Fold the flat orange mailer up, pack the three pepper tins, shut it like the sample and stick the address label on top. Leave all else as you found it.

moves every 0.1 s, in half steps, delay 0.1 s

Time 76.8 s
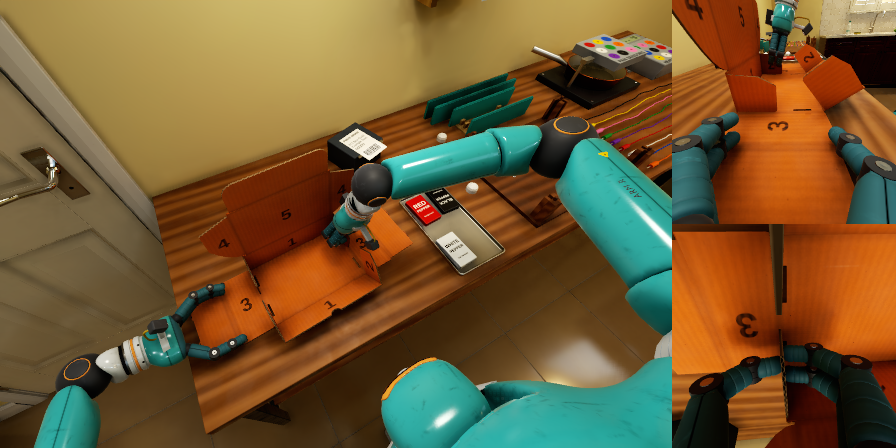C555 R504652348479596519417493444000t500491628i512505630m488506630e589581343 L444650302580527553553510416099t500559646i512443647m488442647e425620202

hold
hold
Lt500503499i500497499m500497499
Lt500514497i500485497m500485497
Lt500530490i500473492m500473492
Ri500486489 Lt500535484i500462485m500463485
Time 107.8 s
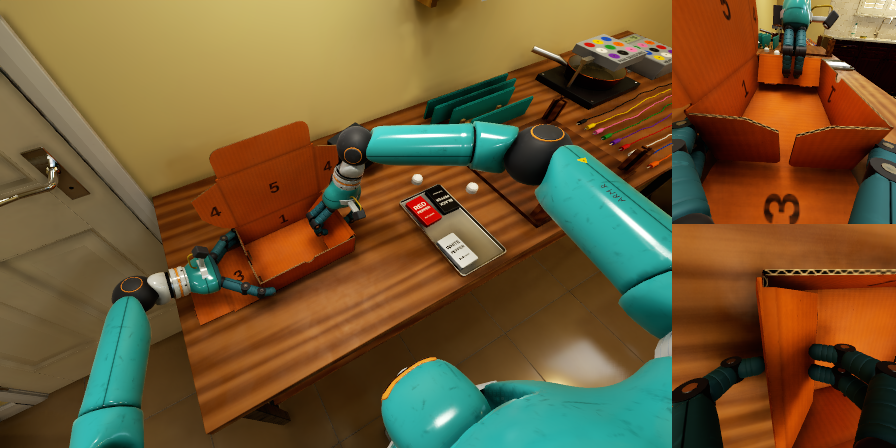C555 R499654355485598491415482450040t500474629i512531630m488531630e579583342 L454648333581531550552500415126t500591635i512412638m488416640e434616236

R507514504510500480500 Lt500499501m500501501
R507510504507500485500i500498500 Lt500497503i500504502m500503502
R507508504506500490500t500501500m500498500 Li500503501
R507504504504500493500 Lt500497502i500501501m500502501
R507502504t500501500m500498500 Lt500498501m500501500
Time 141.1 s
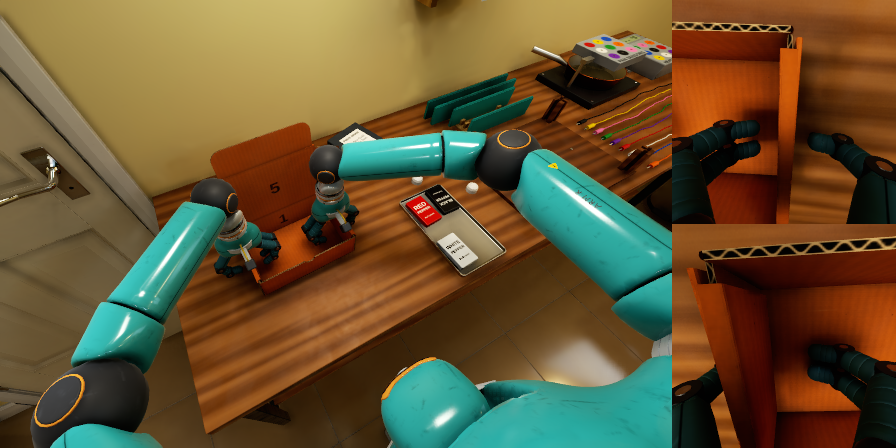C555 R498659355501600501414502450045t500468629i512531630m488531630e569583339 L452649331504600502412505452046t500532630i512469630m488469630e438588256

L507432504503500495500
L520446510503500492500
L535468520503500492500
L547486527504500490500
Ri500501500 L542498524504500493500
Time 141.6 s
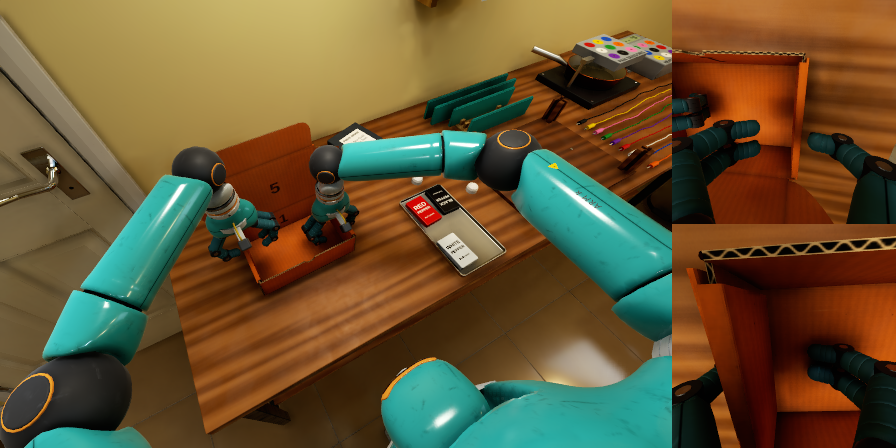C555 R498659355502600501414502450045t500468629i512530630m488531630e569583339 L458635334510599505413511452046t500532630i512469630m488469630e440583259

L521500511
L503500502501500498500
hold
hold
L498516499
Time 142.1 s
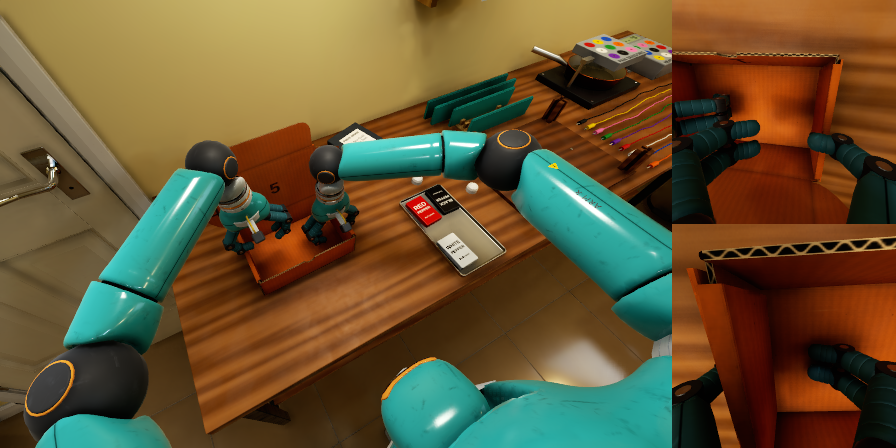C555 R498659355502600501414502450045t500468629i512531630m488531630e569583339 L462635337512599507413514452046t500532630i512469630m488469630e441584260

L497530498500498500500
L497530498
L498522499e498504496
R500502500 L501526498
L499530497t500502502
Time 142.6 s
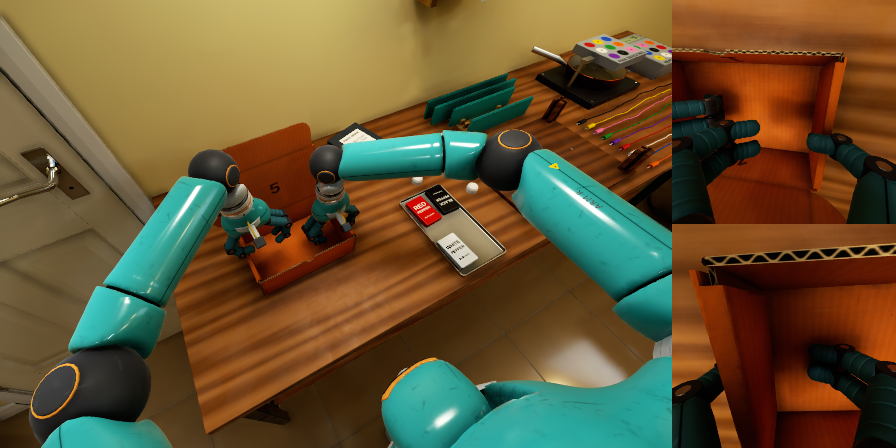C555 R498659354501600502414502450045t500468629i512531630m488531630e569583339 L461639336512599507414514452044t500530628i512469630m488469630e441585259

L501530498t500503503
hold
Ri500500501 Lt500504505
Lt500504505
R501496503m500501501 L499522497t500505506
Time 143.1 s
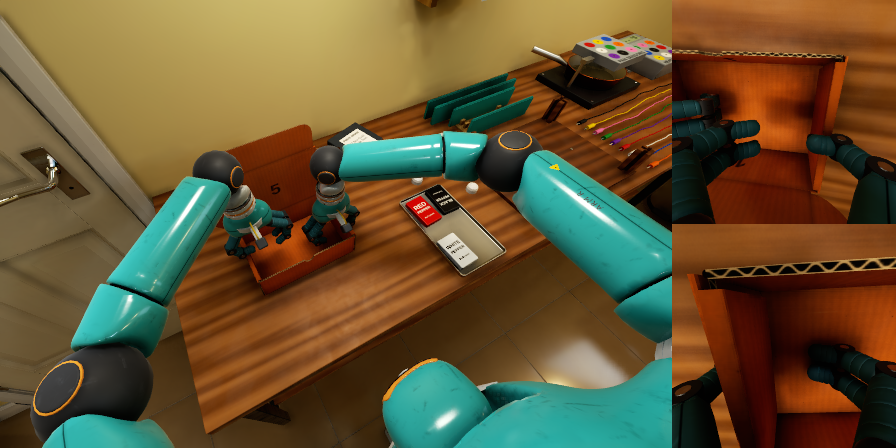C555 R498659354501600501414502450045t500468629i512531630m488530630e568584339 L461640336510599506413512452044t500530626i512469630m488469630e442585260

R506476506 L498500499
R511450509 L499474494t500506506
R511416509502498501500 L496450473502500497500t500505505
R508396503 L488434448503498499500t500501501
R511390498500502500500 L486446418499498502500t500498498
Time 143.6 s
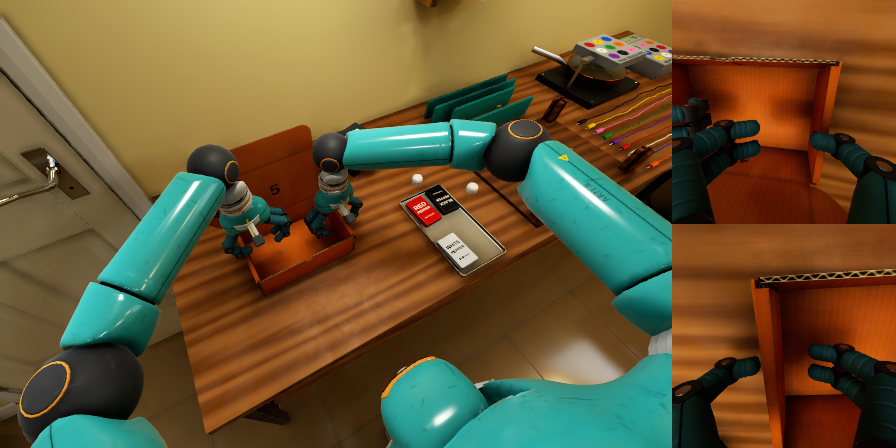C555 R500646356501600502414502449046t500468629i512531631m488531631e573575341 L460632333511599506413512452049t500535633i512469630m488469630e436581255

R521400497498510499500e522442502 L482464398496498502500t500497497
R553426491498530499500 L479470392496498502500
R588454480498550499500 L480470390496498502500e446478413
R609480475497562501500 L483472392495498504500
R614492473499566502500 L482470391495498504500
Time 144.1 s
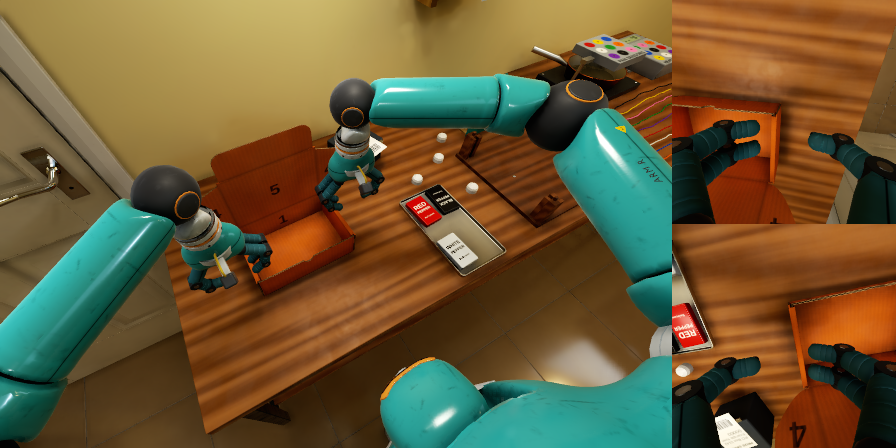C555 R515626353501600501403502474046t500468629i512531631m488531631e591564343 L455622305507600505414509450046t500532630i512469630m488469630e421576232

R615500472497568501500 L480470390495498504500
R613498472497568501500 L479470392495498504500
R613498472497568501500e614478471 L479470392493498503500
R615498472497570501500e613474461 L480468390493498503500
R615498472497570501500 L482468391495498504500
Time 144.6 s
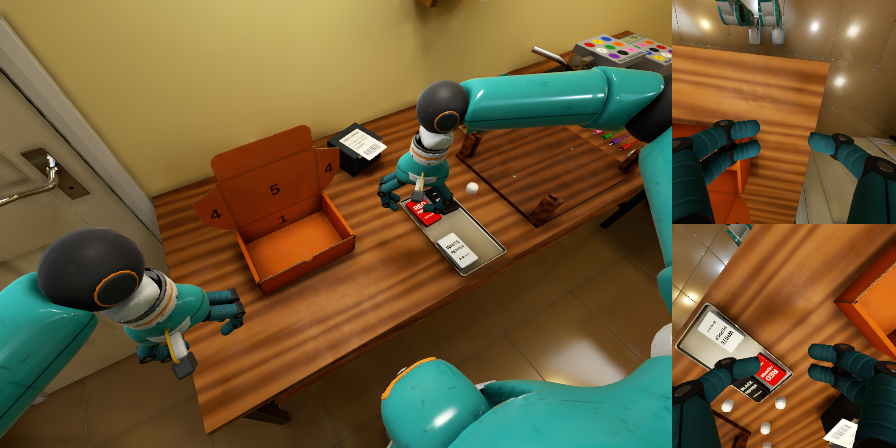C555 R546624345500600500407499536046t500468629i512531631m488531631e623559337 L450614276503600502415503448046t500532630i512469630m488469630e414569207

R615500472497568501500 L482472398495500504500
R615496472497568501500 L489480436
R607498473498564499500
R565500484498540499500
R522500495 L498502503
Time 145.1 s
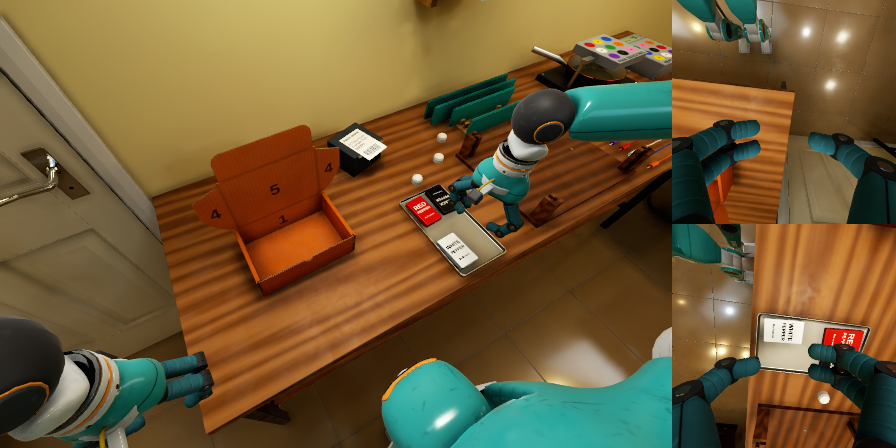C555 R575623338498600500444499583046t500468629i512531631m488531631e648554319 L448609258500600500415500448046t500532630i512469630m488469630e415563192

hold
hold
R499500502
hold
R501502503 L499500502
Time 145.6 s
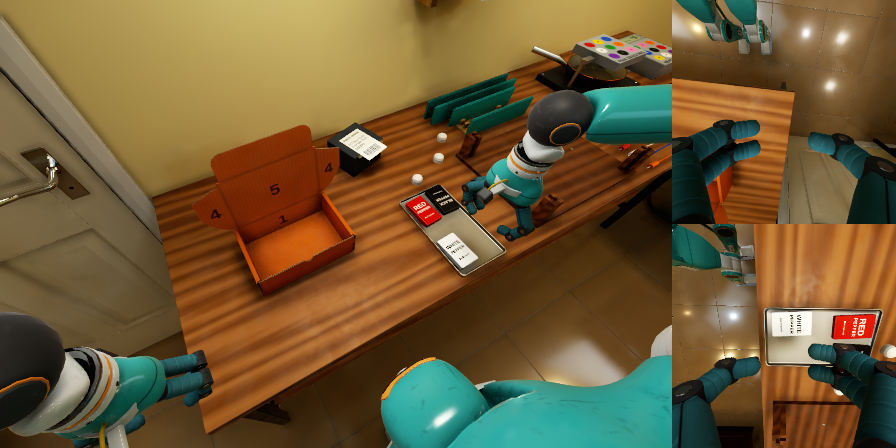C555 R576623338499600499446500584046t500468629i512531631m488531631e648554319 L447609258500600500415500447046t500532630i512469630m488469630e415563192

L499498502
hold
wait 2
Lt500501501i500498502m500498502
Lt500508509i500489510m500489510
Lt500522515i500474516m500474516
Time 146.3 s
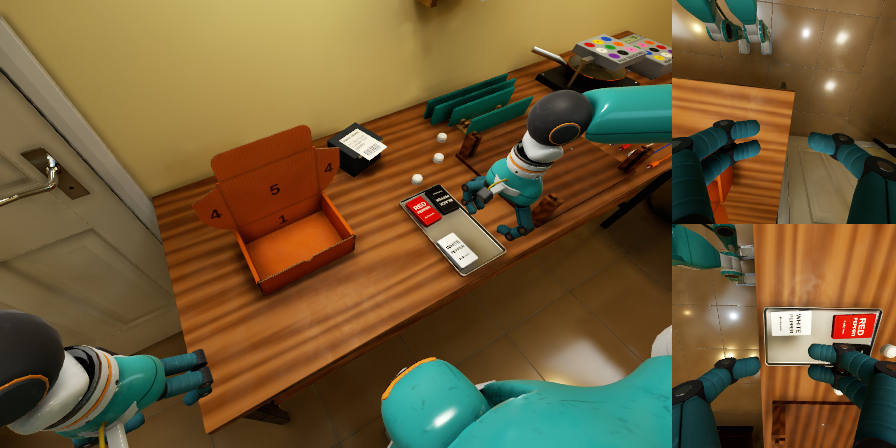C555 R576623338499600499446500584046t500468629i512531631m488531631e648554319 L447609259500600500415500447049t500533631i512468632m488468632e415563193

Lt500535514i500468514m500468514
Lt500529507i500474507m500474507
Lt500518501
Lt500509498i500491499m500491499
Lt500505499
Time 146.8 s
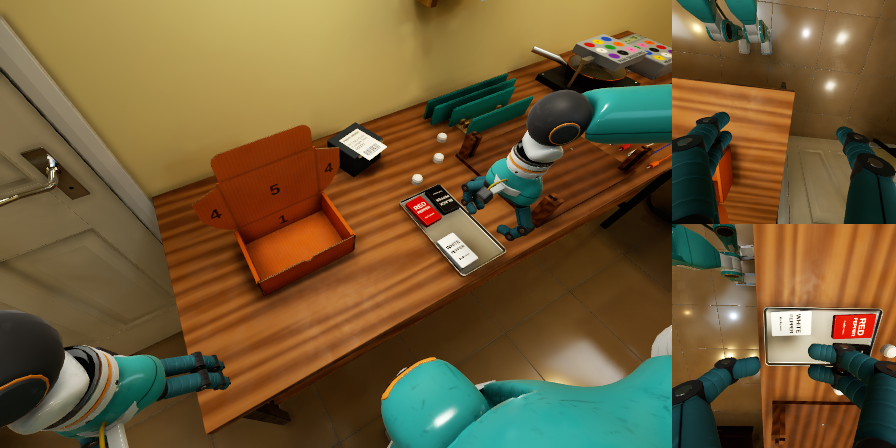C555 R576623338499600499446500584046t500468629i512531631m488531631e648554319 L447609258500600500415500447124t500571647i512430648m488431648e415563193

hold
hold
Rt500496505i500503504m500503504
Rt500486513i500515512m500515512
Rt500472516i500530515m500530515
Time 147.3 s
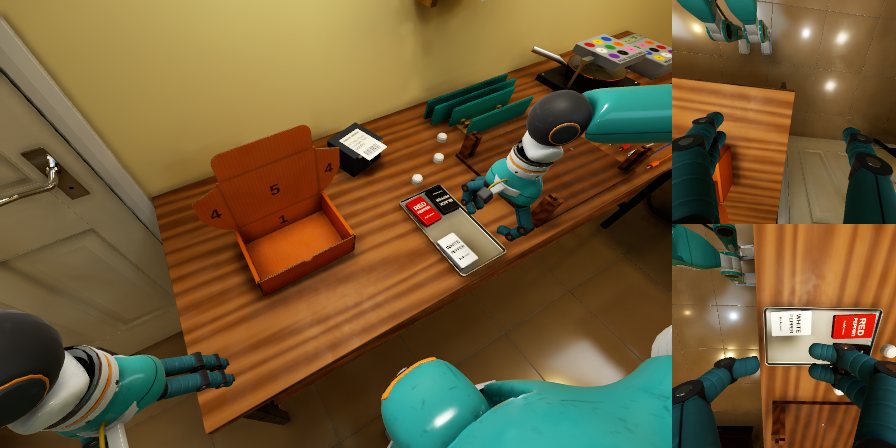C555 R576623338499600499446500584056t500463635i512537636m488537636e648554319 L447609258500600500415500447126t500575646i512426647m488426647e415563193

Rt500467511i500532511m500532511
Rt500473504i500526504m500526504
Rt500484499
Rt500493499i500506500
Ri500502500
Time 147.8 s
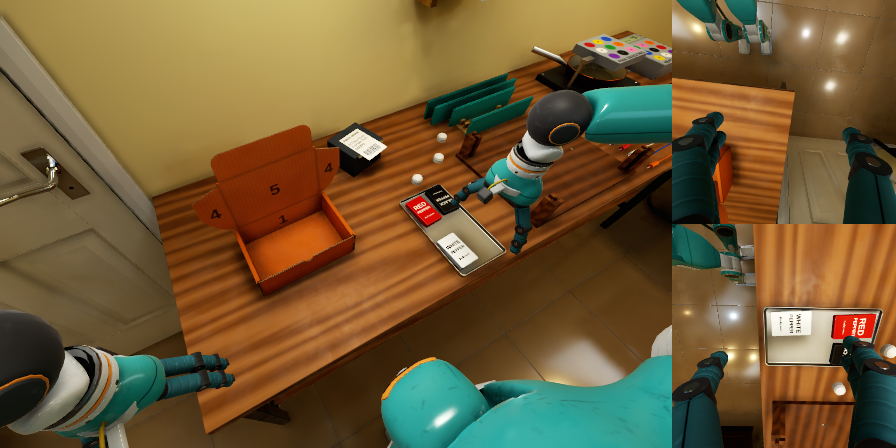C555 R576623338499600499446500584126t500426645i512574647m488574647e648554319 L447609258500600500415500447126t500575646i512426647m488426647e415563193

hold
B505500500
B514500500
L498502503 B519500500
B514500500
hold
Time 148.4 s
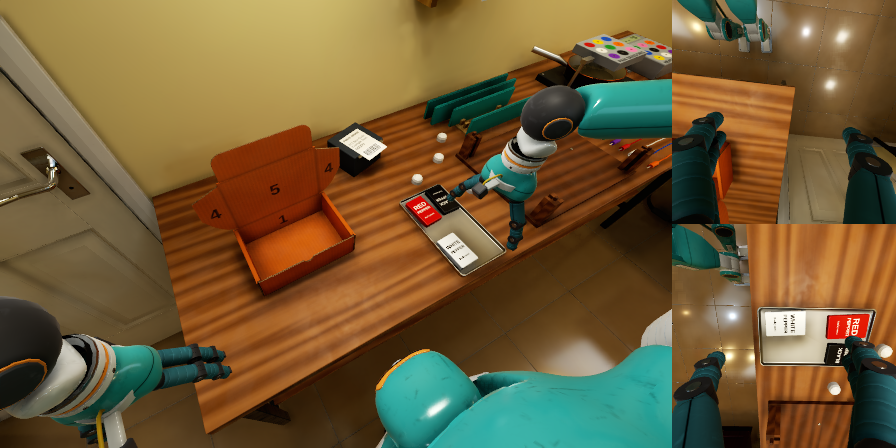C555 R573624343499600499446500584126t500425646i512574647m488574647e645554324 L444609264500600500415500447126t500575646i512426647m488426647e411563198

R504496493
hold
hold
hold
hold
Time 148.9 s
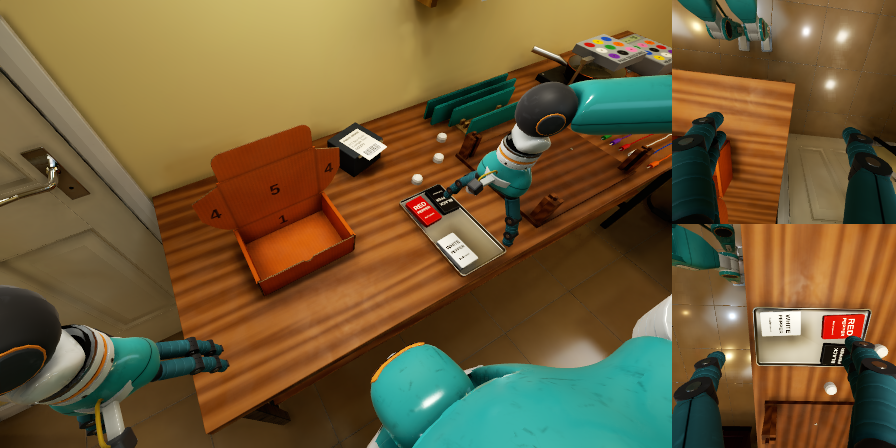C555 R573623343499600499446500584126t500425646i512574647m488574647e645554324 L444609263500600500415500447126t500575646i512426647m488426647e411563198

hold
R500508496t500502500i500498500m500499500
R499520497t500510500i500490500m500490500
R498524496t500512500i500488500m500489500
R499524494t500511499i500490499m500490499
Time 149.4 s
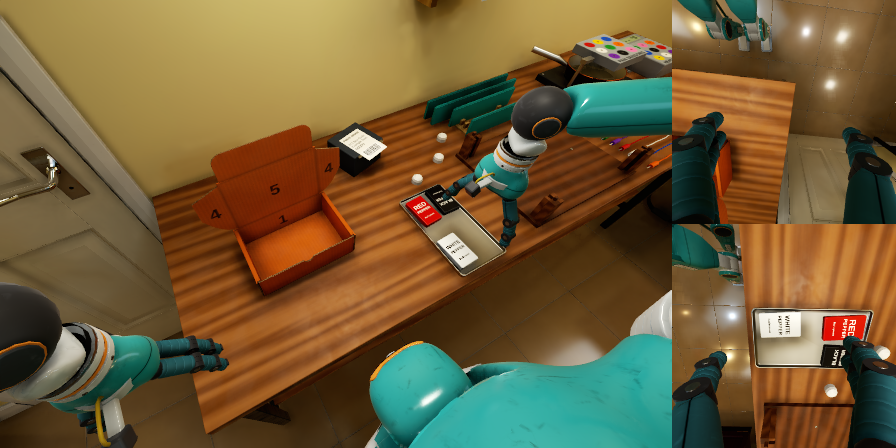C555 R573626342499600499446500584118t500432646i512567648m488567647e645555325 L444609264500600500415500447126t500575646i512426647m488426647e411563198

R499522494t500508499i500490499m500490499
R499524494t500506500i500497500m500496500
R499530494501502498500t500505500i500496500m500495500
R497536493t500497501i500497500
R497540493t500506502i500489501m500489501
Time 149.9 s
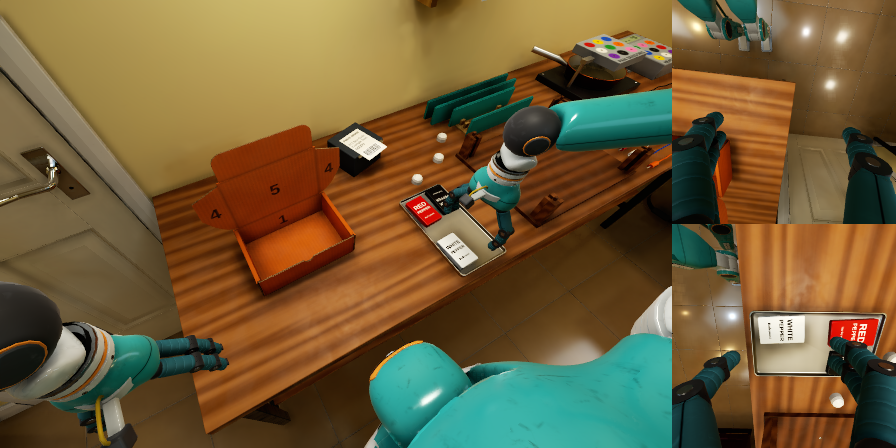C555 R572633341499600500446500584096t500443646i512557647m488556647e643557327 L444609264500600500415500447126t500575646i512426647m488426647e411563198

R498542492t500502500i500498500m500499500
R498542492501500498500t500509500i500494500m500494500
R498538492t500499498i500503499m500504499
R499524494t500498499
Rm500504500
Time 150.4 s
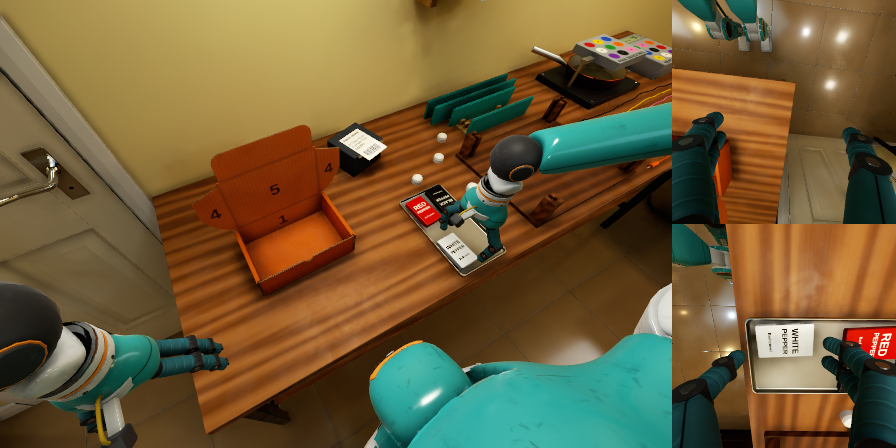C555 R572644339500600500446500584087t500447646i512551647m488552647e642561329 L444609264500600500415500447126t500575646i512426647m488426647e411563198

Ri500502500
hold
hold
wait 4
R500520500
R500542500500498500500
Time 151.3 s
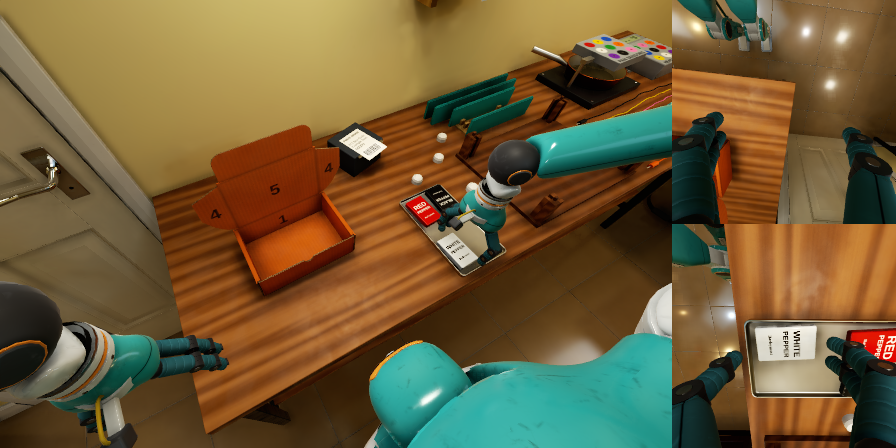C555 R572644339500600500446500584092t500445645i512554647m488554647e641561330 L444609264500600500415500447126t500575646i512426647m488426647e411563198

R500544500
R499530502
R498514503
R496504507
R495500511
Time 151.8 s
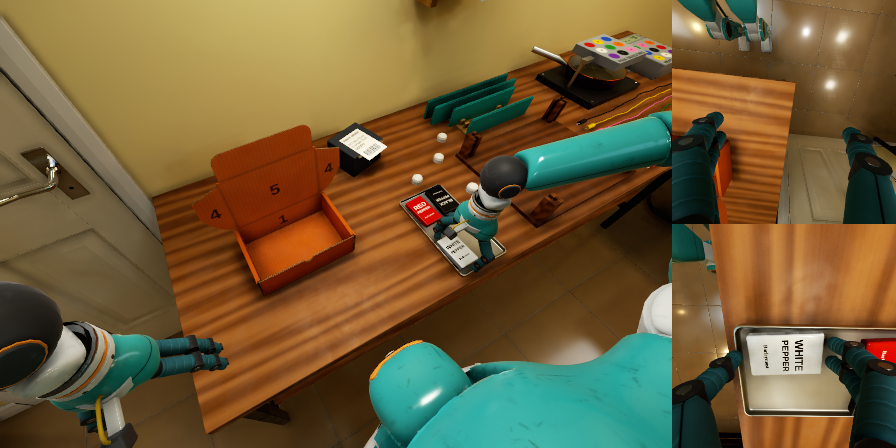C555 R571652339500600500446500584093t500445645i512554647m488554647e640565332 L444609264500600500415500448126t500575646i512426647m488426647e411563198

R494502513
R494504513
R495508511
R496514507
R499514502
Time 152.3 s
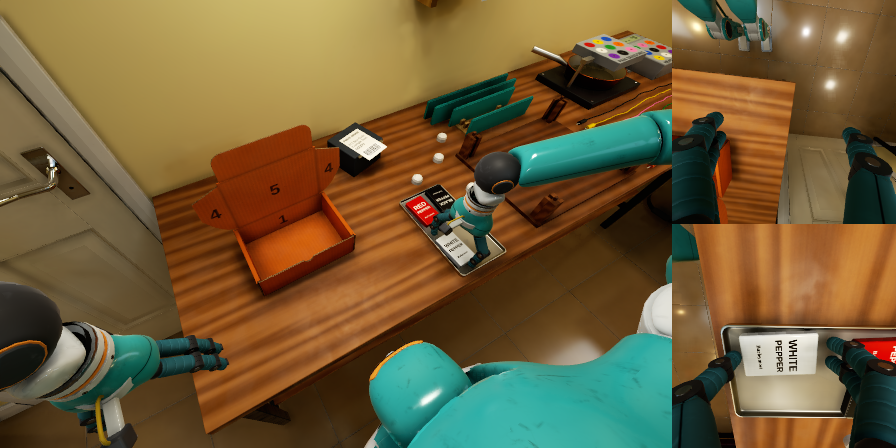C555 R570653342500600500446500584093t500444645i512554647m488554647e638566333 L444609264500600500415500447126t500575646i512426647m488426647e411563198

R500510500
hold
Ri500501500
hold
Rt500506500i500496500m500496500
Ri500495500m500495500
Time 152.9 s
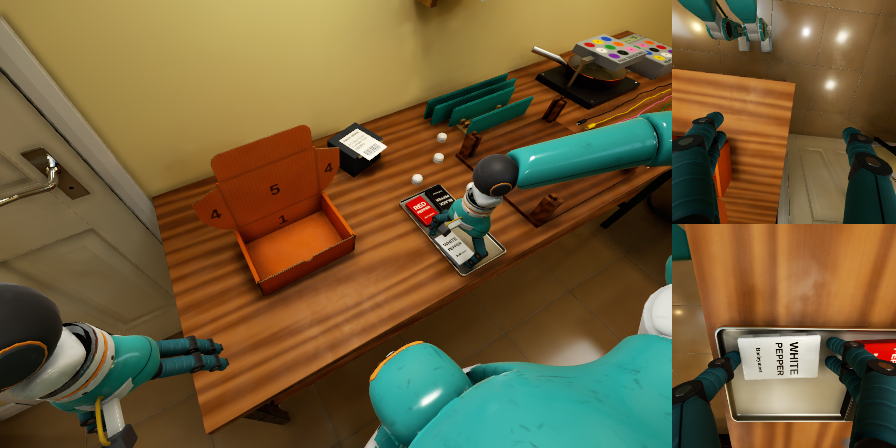C555 R570654342500600501446499584093t500444645i512554646m488554647e638566333 L444609263500600500415500447126t500575646i512426647m488426647e411563198

Ri500494500
Ri500494500m500494500
Ri500494501
Ri500493501m500494501
Rt500500501m500494501
Rm500494501
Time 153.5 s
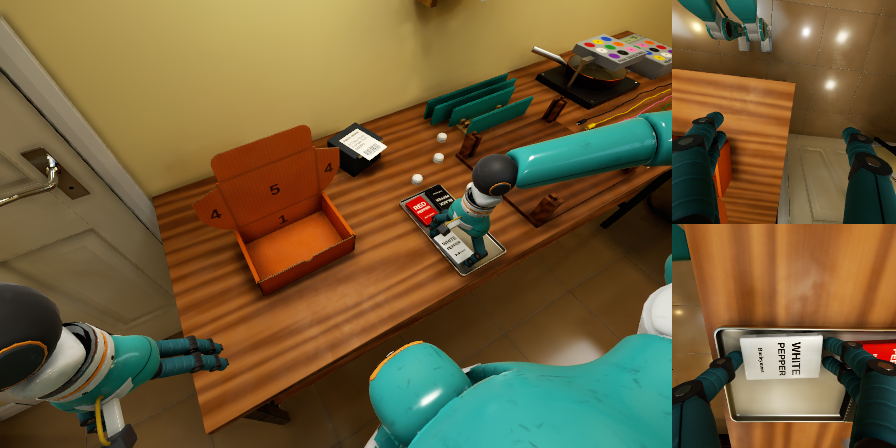C555 R569654343499600501446499584086t500446645i512550646m488550646e638566333 L444609263500600500415500447126t500575646i512426647m488426647e411563198

hold
Ri500495500m500495500
Ri500495500m500495500
Ri500495500m500495500
Ri500494500m500494500
hold
Ri500499501
Rt500505500i500497500m500498500
Rt500513500i500492500m500493500
Rt500519500i500487500m500488500
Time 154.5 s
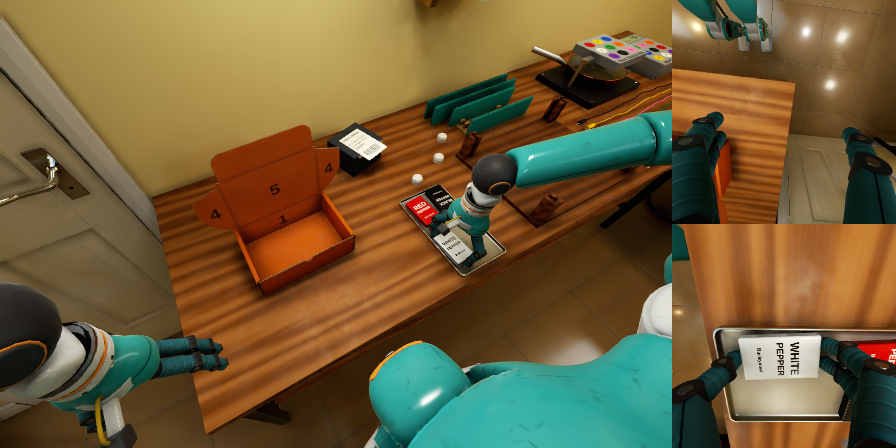C555 R569654343499600501446499584083t500447645i512547646m488546646e638566333 L444609263500600500415500448126t500575646i512426647m488426647e411563198

Rt500520499i500484499m500485499
Rt500520499i500483499m500483499
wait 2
R504484498
R504458498
R500422500
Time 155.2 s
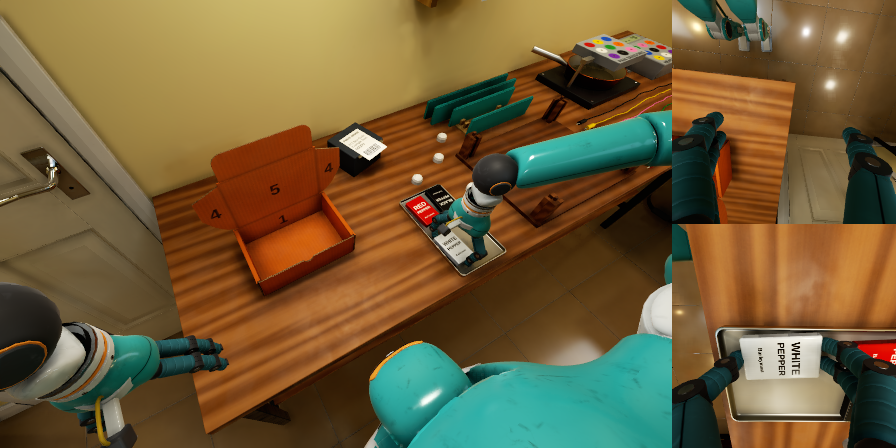C555 R570652342500600500446500584079t500449645i512545646m488545646e639564332 L444609264500600500415500447126t500575646i512426647m488426647e411563198

R496400500500498500500
R483394501499490502500e496462491
R461402506497480501500e477470509
R427430515498462499500
R396458519500446500500
